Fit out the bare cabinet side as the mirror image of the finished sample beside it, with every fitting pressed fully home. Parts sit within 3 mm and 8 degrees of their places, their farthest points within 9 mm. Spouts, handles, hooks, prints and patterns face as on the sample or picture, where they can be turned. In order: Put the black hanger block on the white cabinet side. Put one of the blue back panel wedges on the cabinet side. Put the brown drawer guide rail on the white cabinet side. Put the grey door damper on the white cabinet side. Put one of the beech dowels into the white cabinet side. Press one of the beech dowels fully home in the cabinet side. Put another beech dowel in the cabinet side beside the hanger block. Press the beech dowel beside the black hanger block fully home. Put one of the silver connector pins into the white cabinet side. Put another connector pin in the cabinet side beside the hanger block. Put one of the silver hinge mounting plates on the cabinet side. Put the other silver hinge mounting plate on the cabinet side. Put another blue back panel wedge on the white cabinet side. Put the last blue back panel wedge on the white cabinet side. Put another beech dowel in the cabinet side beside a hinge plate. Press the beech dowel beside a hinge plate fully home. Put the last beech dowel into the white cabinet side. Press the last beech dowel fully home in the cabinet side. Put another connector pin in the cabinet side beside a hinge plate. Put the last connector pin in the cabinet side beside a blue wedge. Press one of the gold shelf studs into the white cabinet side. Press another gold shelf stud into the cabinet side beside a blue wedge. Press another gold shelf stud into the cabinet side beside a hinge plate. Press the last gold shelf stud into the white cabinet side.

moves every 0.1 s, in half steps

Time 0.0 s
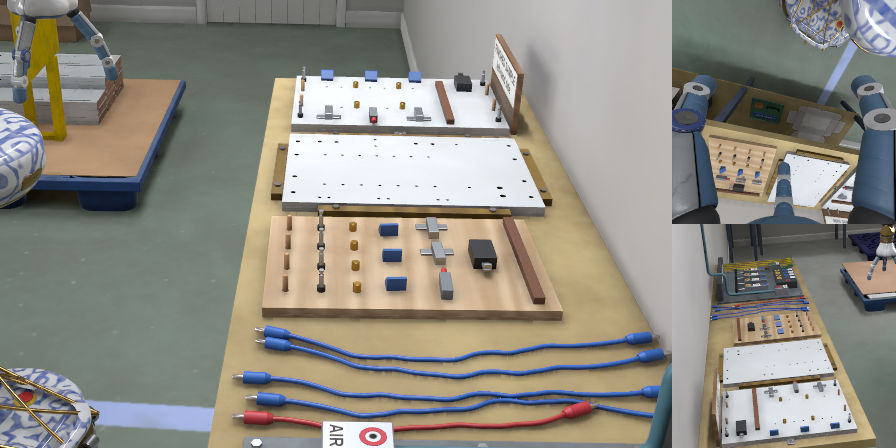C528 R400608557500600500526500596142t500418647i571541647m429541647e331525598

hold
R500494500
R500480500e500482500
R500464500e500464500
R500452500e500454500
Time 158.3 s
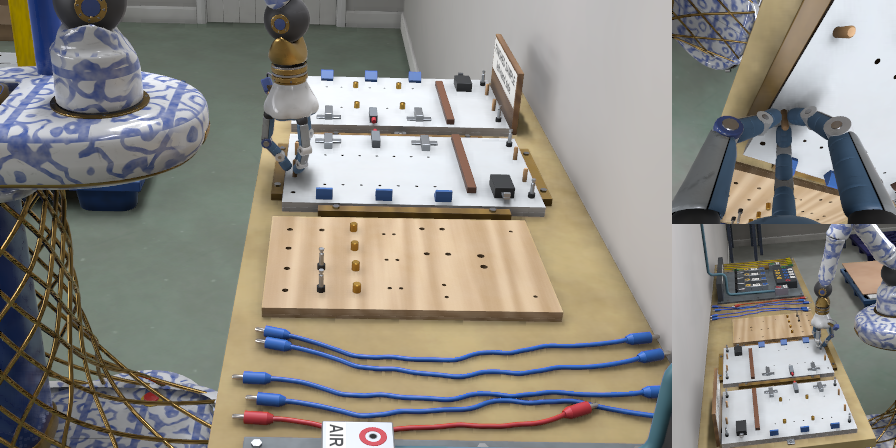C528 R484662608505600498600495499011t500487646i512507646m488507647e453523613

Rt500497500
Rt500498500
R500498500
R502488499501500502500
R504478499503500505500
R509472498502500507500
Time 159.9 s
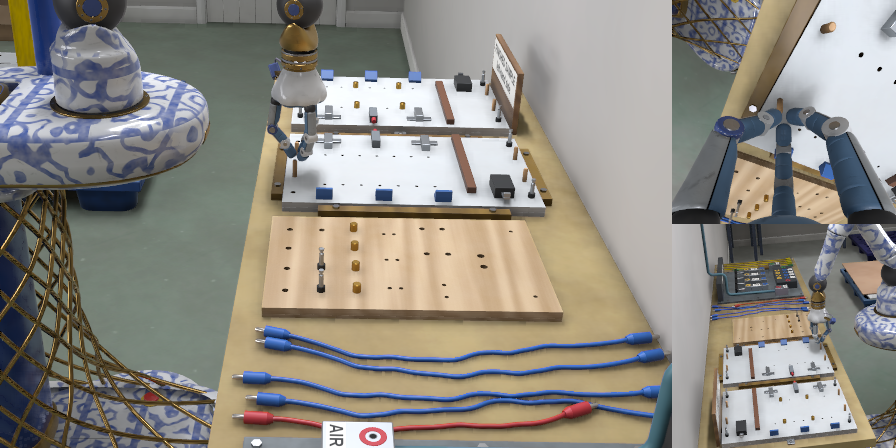C528 R486656607500600500600500500006t500489646i510505647m490505647e449520613

Rt500505500i495497500m505498500
Rt500505500i495497500m505498500
Rt500505500i496498500m505497500
R500502500t500504498i494497497m506496497
R500506500t500505497i493496496m507496496
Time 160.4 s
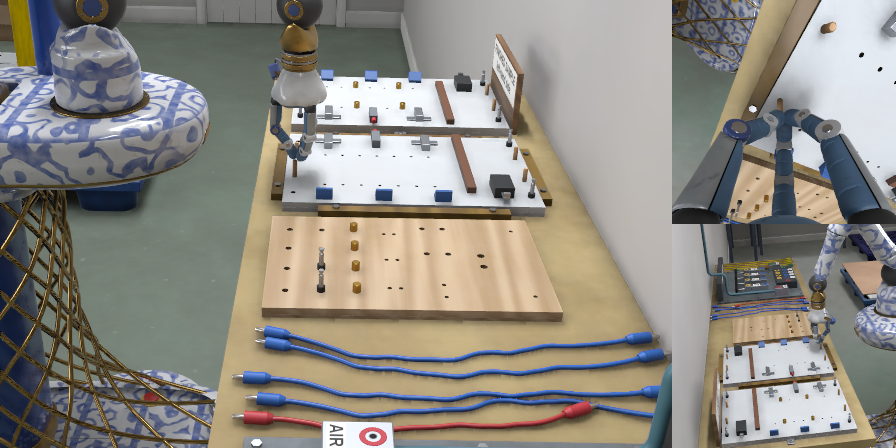C528 R486656607500600500600500500000t500493647i507504648m494504648e449520613

R498512499t500505497i493496496m507496496
R496518501t500506498i493496496
R494524500t500508497i489494494m510494494
R496526501t500505498i493496496m507496496
R498528499t500509495i486491491m514491491
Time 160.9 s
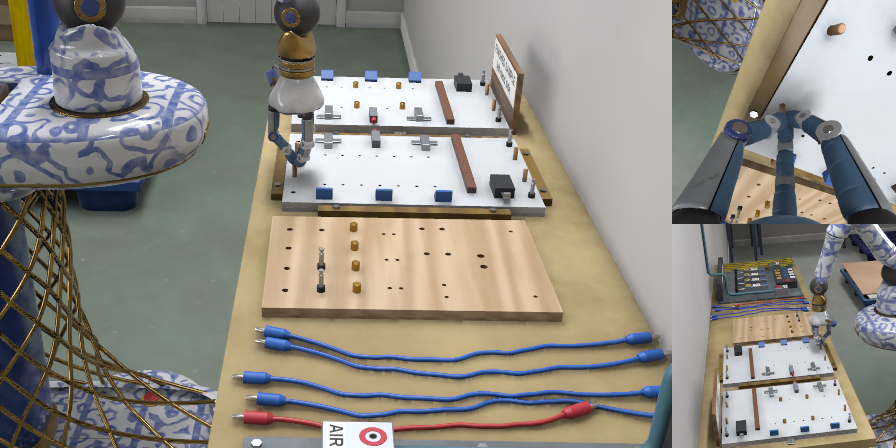C528 R485659607500600500600500499000t500497645i506506648m494506648e452522613

R498534499t500513492i479486484m521486484
R500532500t500513492i476484482m523484482
Rt500509495i480485485m520485485
Rt500505499i485488490m514488490
R504528501t500501502i490491494m509491494
R504526501i491491494
R506512500t500495503i496494496m504494496
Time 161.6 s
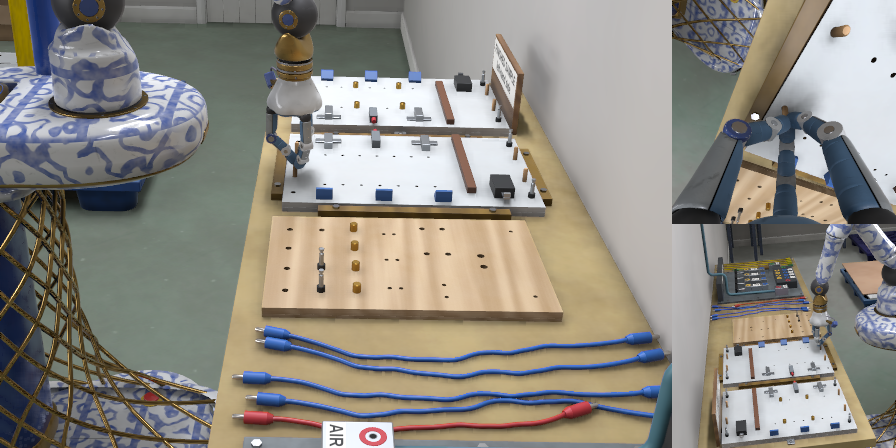C528 R484660607501600500600499499000t500500642i505508648m494508648e452522613

R508498500t500485504i506500498m494500498
R506484500t500479504i513504499m487504499
R502472499t500481503i513505500m487505500
R502460486
R506458466t500497500i505502500m495502500
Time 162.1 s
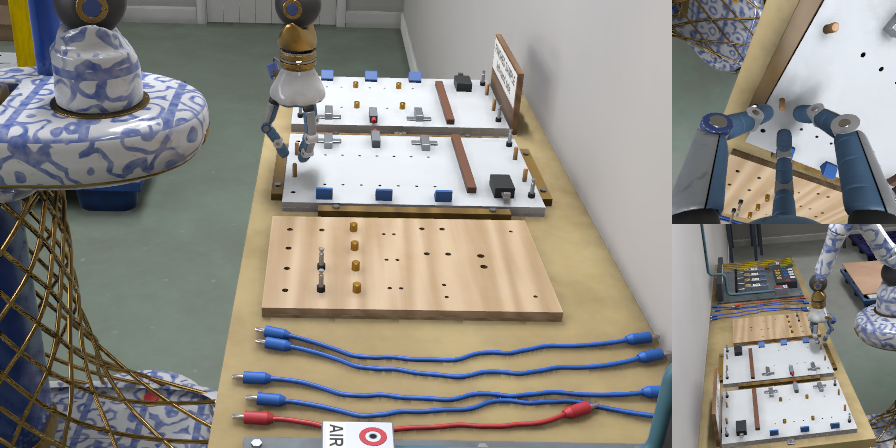C528 R485655607500600500600500500025t500478647i517510647m483510647e448519612

R511470436
R514488412
R514498398
R515500394
R515500394
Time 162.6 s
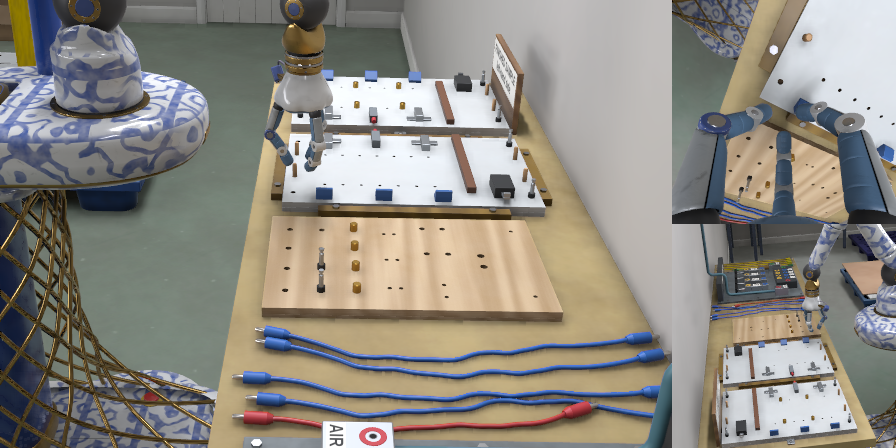C528 R489650584500600500600500500030t500477647i520511647m480511646e448519601

R518500393
R518500393
R515500394e520520454
R515500394e520522454
R515500394e519524451
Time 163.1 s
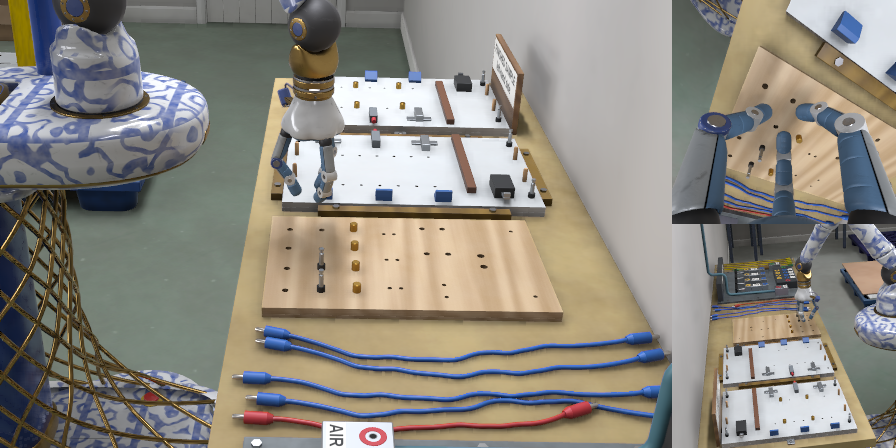C528 R493650556500600500600500500030t500477647i520512647m480511646e453524588

R515500396e518526449
R514500404e515528452
R512502418e513526456
R512508435e513524464
R508514454e513522472
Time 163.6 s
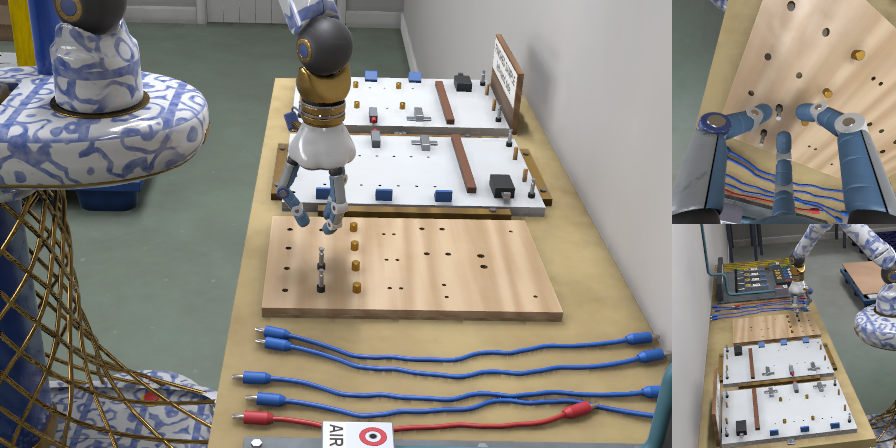C528 R496651533500600500600500500030t500477647i520512647m480511646e458530576

R504520472e510520480
R502514488e505512489
Re503504497
hold
hold
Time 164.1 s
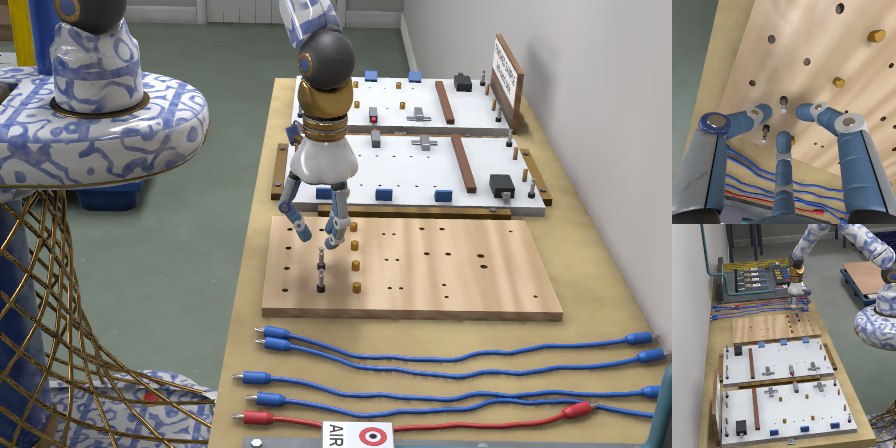C528 R497654529500600499600500500030t500477647i520512647m480511646e459533573

R500512500t500503500i498499500m502499500
R500526500501498498500t500506500i496498500m504498500
R500536500
R498536499t500506500i496497500m504498500
R500530500t500505500i496497500m504498500
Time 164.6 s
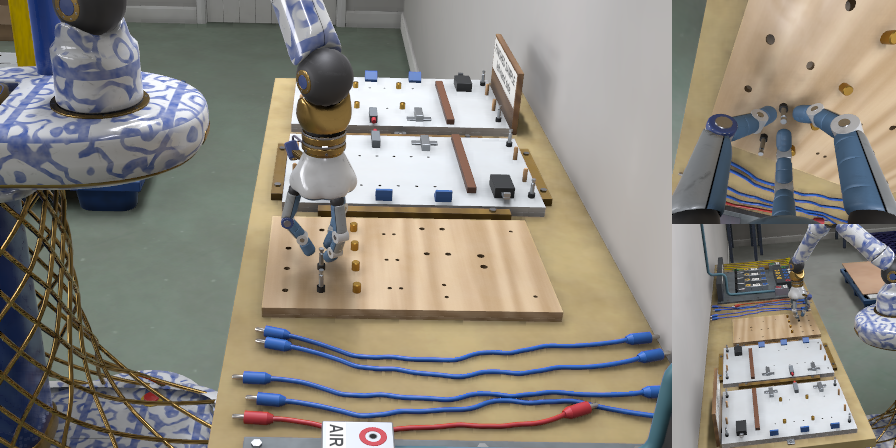C528 R497660529501600500600499501020t500483647i516509647m484510647e461536570

R500522500t500505500i496497500m504498500
Rt500506500i495498500m504497500
R500502500t500505500i495498500m504497500
Rt500506500i495498500m504497500
Rt500506500i495497500m505498500
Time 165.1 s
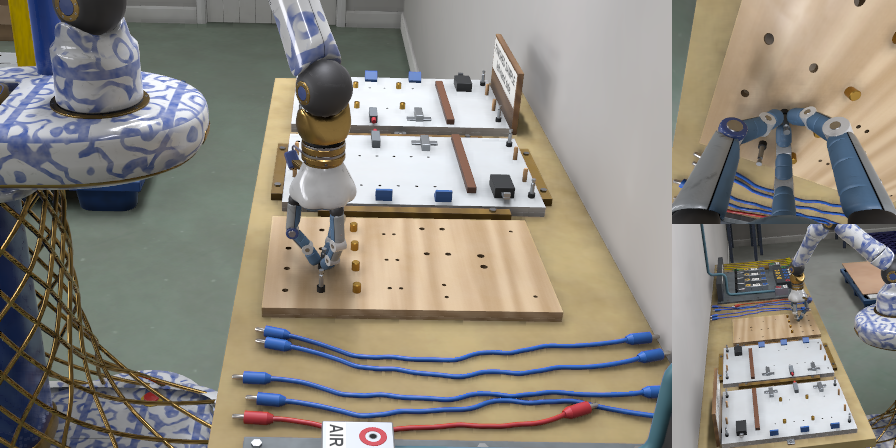C528 R497663529501600500600499500006t500491647i510506647m489506647e462538569

Rt500501500i499499500m505498500
Ri500499499m503499500
Rt500506497i493495496m505497497
Rt500511495i487493493m509495494
R500498500m509495494
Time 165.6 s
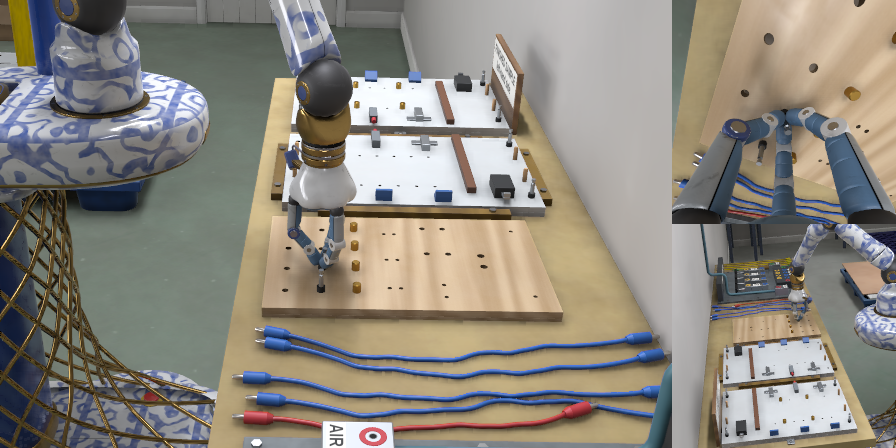C528 R497663529501600500600499500002t500493647i509506647m492505647e462538569

R500488500
R499476502i489492493
R500458506
R497446516t500508496
R495444544
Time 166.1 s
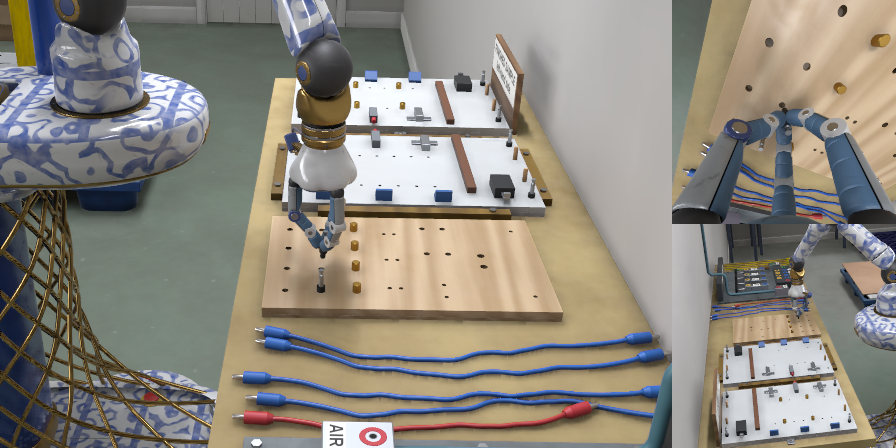C528 R497655531501600500600499500001t500494647i509506647m492505647e459533573

R491452572
R489470597t500509495i488492493m510494494
R488486607t500510495i487492492m511494493
R488496609501500502500t500509495i488492493m510494494
R488498609t500508495i489493493m509495494
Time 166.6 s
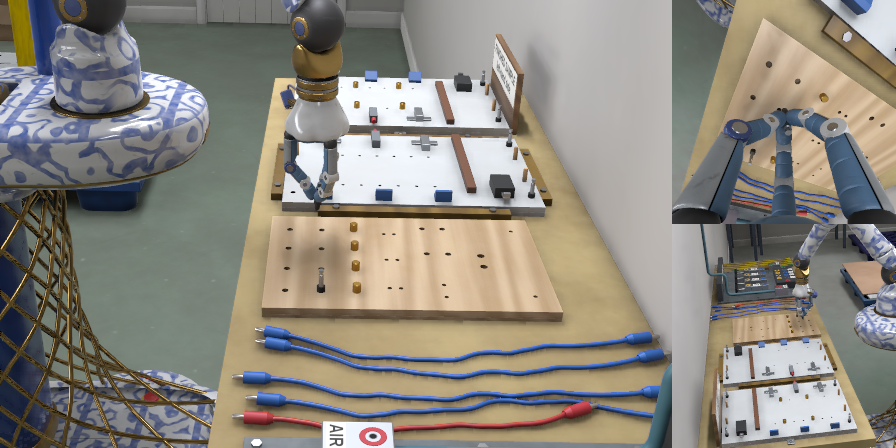C528 R494648552501600499600499500001t500494647i509506647m492504646e452523587

R487500611t500509495i487492492m510494494e486482560
R487500611t500508496i488493493m509495495
R487500611i489493493
R486500609i488492493m510495494
R486500609i489493494
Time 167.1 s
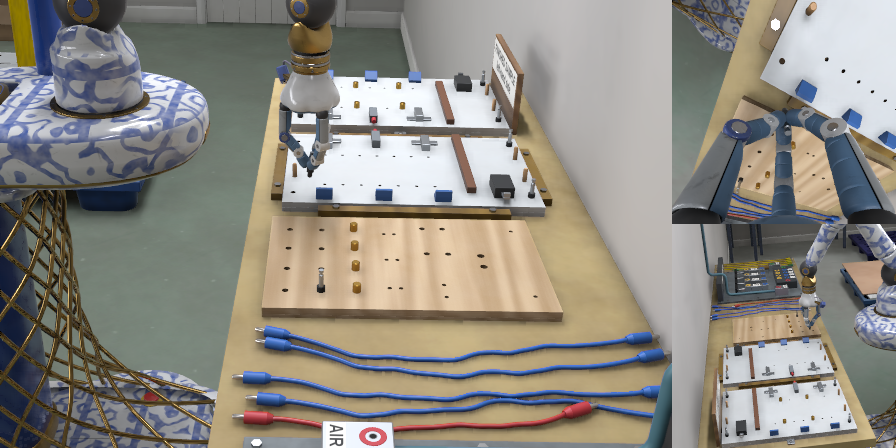C528 R491648584501600500600499500001t500494647i509506647m492504646e448518602

R487500611
R487500611m509496495
R488500609i488492493
R488498609t500509495i487492492m510495494
R487498611t501510495i486491491m512494493
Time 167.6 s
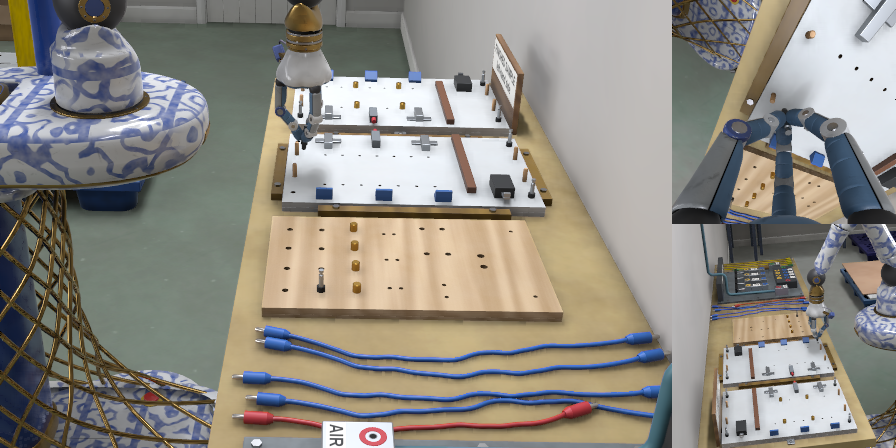C528 R488648613501600500600499500001t500494647i509506647m492505646e443517615

R487500611t501511494i484490490m513493492
R488500609
R490502601
R489508591500500500500t501507496i489493494m509496495
R491520572t501509496i488492493m510495494
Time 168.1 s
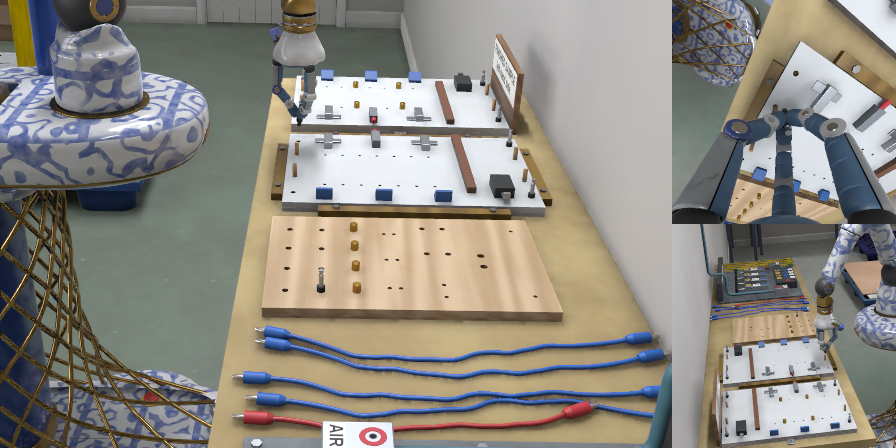C528 R485649638501600500600499500001t500494647i509506647m492504646e440519628

R493530550t501508496i489493493m509496495
R498532527i488492492m510495494
R500526508t501508496i488492493m509496495
R500514500t501508496
hold
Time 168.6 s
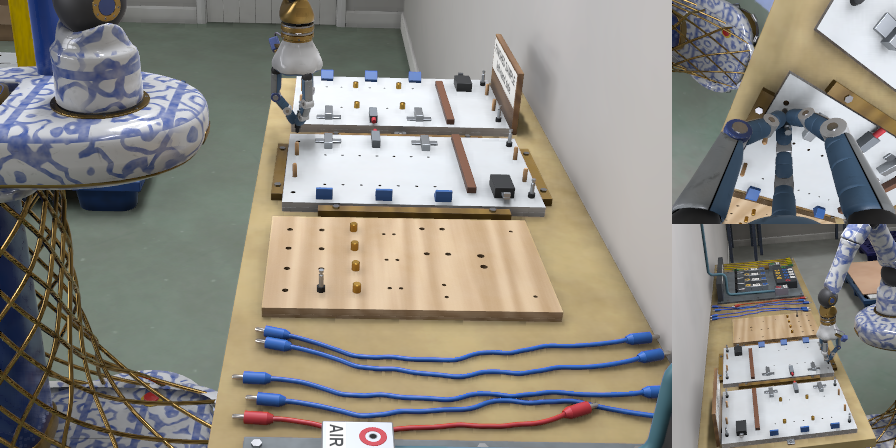C528 R484655647500600499600500500001t500494647i509506647m492505646e443523634

R500500500
hold
R500502500
R498512499504500493500
R498522499508500486500
R496520499506500487500
